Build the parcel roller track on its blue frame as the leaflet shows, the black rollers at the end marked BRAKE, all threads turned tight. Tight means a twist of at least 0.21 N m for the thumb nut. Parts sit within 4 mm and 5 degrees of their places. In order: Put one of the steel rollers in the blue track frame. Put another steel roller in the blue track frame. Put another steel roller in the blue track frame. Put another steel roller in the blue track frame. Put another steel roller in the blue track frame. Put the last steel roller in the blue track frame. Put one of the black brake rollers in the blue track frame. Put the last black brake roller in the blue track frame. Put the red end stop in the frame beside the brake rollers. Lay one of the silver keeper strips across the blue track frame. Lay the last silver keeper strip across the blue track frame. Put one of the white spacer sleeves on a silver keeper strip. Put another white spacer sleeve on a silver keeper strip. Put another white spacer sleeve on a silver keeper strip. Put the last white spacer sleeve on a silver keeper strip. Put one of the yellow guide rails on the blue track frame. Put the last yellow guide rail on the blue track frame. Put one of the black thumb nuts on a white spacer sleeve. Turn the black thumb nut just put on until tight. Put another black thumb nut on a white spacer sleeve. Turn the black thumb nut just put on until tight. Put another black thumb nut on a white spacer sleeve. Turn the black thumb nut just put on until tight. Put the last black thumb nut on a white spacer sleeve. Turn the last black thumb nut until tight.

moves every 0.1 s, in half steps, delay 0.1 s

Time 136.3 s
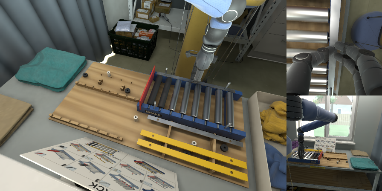C554 R567638380500600501532500595000t500489676i515509678m485509678e472505393

Rt500519490i500485493m500485493
Rt500510495i500493496m500493496
Rt500500499i500501499m500501499
R504498502t500496500i500504500m500504500
Rt500495501i500505501m500505501
Ri500504501m500504501
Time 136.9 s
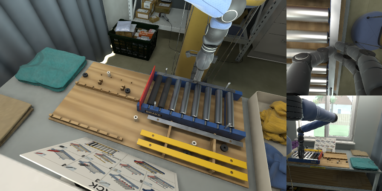C554 R567638380500600501532500595002t500487676i515511677m485511677e473505393

R501488498500504500500t500497501
R499472491500512500500
R497470477499532502500
R494484458500560500500t500501500e494496504
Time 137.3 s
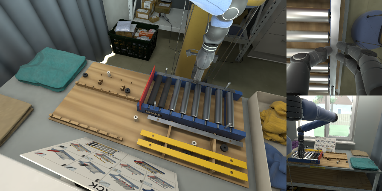C554 R567636379500600500536500593008t500484677i515514678m485514678e472503393

R491494444500578500500e494506504
R487496438500582500500e494510504
R489498439500584500500e494512504
R489496439498584499500e499514502
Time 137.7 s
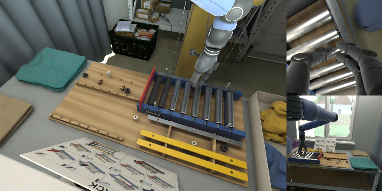C554 R564634367500600501579500561007t500485677i515514678m485514678e471503394

R488496441497584501500
R488496441497584501500
R489496439500584500500
R489498439500584500500e506516496
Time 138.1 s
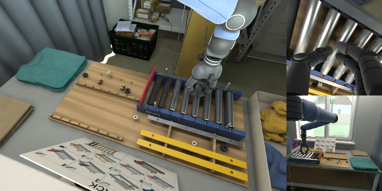C554 R561633352500600501600500492007t500485677i515514678m485514678e472508393

R488498441497584501500e509514493
R491496440497584501500e514500488
R490498441498584499500e517488485
R489492439498584499500e517494485
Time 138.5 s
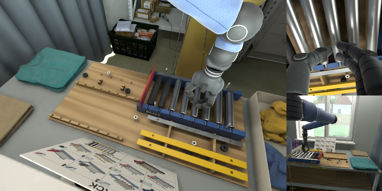C554 R558634340500600501579501439007t500485677i515514678m485514678e474509391

R488494441497584501500e516514487
R487500443499584502500e515528491
R489496439498582499500e515528491
R490498441498582499500e518526488
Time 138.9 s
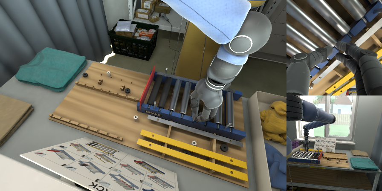C554 R555633324500600501518501402007t500485677i515514678m485514678e479511388

R491498450497572501500e518524488
R495494461497552501500e515516491
R498498480499530502500e511512494
R500498494499512502500e505508498
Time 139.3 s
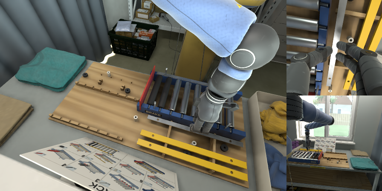C554 R552633314500600501470501405007t500485677i515514678m485514678e482514386

hold
hold
R501514503498500499500
R502532501
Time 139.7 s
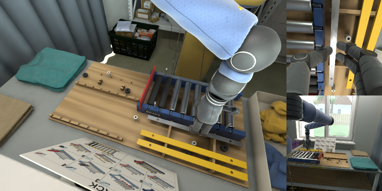C554 R552633313499600500468500405007t500485677i515514678m485514678e482515386

R501536503
R504530502
R504526502
R504520502e505510498
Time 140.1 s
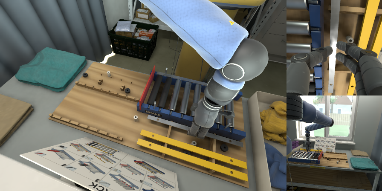C554 R552641313500600500467500405007t500485677i515514678m485514678e482519386

hold
R501500503
Rt500499500
Rt500505500i500495500m500495500
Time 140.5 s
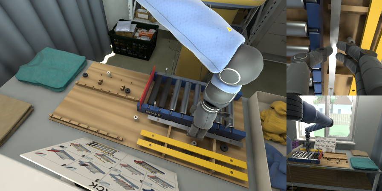C554 R552644313500600500467500405006t500486676i515514678m485514678e483520386

hold
R502498501i500498500m500498500
Rt500504499i500496499m500496499
Rt500510495i500490496m500490496
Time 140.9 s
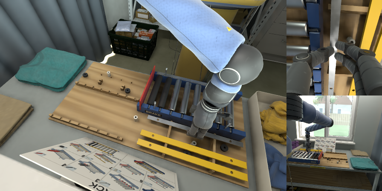C554 R552643313500600500467500405000t500489677i515511679m485511678e483520386

Rt500517491i500484493m500485493
Rt500520489i500483492m500484492
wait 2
R502484501
R501466503
R500438506
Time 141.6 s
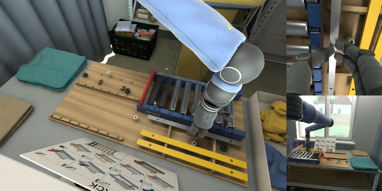C554 R552642313500600500467500405000t500489676i515510678m485510678e483519386

R497420512e484454506
R490420519e481428509
R481432529e477416512
R480456531e481430514
